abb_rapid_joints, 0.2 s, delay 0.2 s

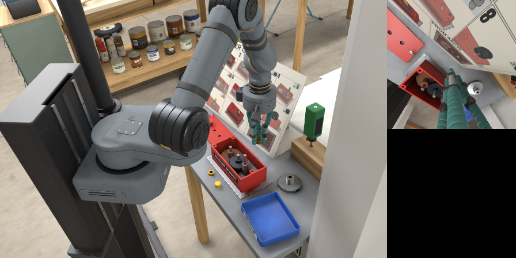R joints 9 -73 47 108 -7 30 -72, 372 298 946, -1 -1 -100, 79 62 -2, 18. Torso joints 888. Base. Camera 392 -555 1722, -21 74 -64, 98 17 -11
MoveAbsJ [9.3,-73.4,46.7,108.2,-7.4,30.1,-71.9], vmax, fine, tool0;
g_MoveTo 18.3;
Set_torso [888.5];
Set_base [0.0,0.0,0.0];

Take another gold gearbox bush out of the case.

MoveAbsJ [9.0,-73.0,57.5,104.4,-5.7,21.2,-69.0], vmax, fine, tool0;
g_MoveTo 0.4;
Set_base [-0.1,0.1,0.0];
